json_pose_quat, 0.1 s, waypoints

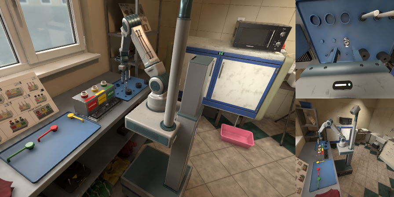R 503 -218 914, 0 0 -100, 6 -100 0, 42. Base. Camera -289 776 1483, 41 -74 -52, -86 -51 5
{"arm": {"position": [0.503, -0.218, 0.914], "rotation": [0.002, -1.000, -0.028, 0.002], "gripper": 0.042}, "base": [0.000, 0.000, 0.000]}

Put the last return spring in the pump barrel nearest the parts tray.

{"arm": {"position": [0.503, -0.226, 0.911], "rotation": [0.002, -1.000, -0.024, 0.002]}}
